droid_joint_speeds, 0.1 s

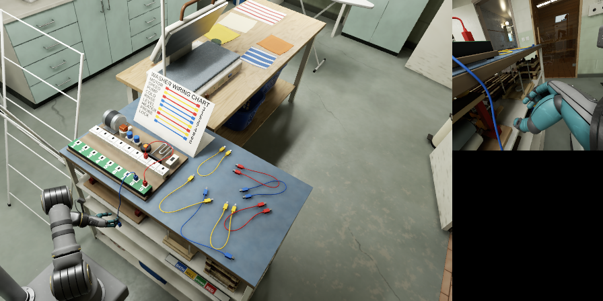R joints -54 62 9 101 108 -76 51, 389 213 810, 83 -6 -56, -5 -100 3, 30, tips 12 18 104, 17 61 105, 3 61 105. Torso joints 573. Base. Camera -73 -502 2156, 62 28 -73, 53 -84 12

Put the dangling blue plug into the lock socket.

[-0.03, 0.46, 0.00, -0.24, -0.17, 0.23, 0.16, 0.62, 0.000, 0.000, 0.000, 0.000, 0.000, 0.000, 0.000, 0.000, 0.000, 0.001, 0.000, 0.000, 0.00]
